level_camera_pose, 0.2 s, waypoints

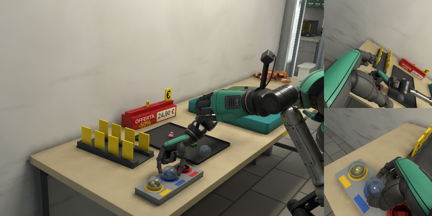R 55 581 1059, -10 80 -58, -98 1 18, 31, tips 17 15 124, 15 76 125, 6 45 64, -10 43 57, -22 42 52. L 177 290 919, 7 43 90, 100 -5 -5, 96, tips 15 12 123, 21 -106 124, 4 -106 125, -13 -107 122, -28 -104 102. Base. Camera 1480, 2 32 95, 100 -5 0
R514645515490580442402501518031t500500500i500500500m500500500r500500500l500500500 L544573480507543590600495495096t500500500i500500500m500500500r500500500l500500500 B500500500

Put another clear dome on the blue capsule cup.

R514645515489580442402500518016t499506500i501492499
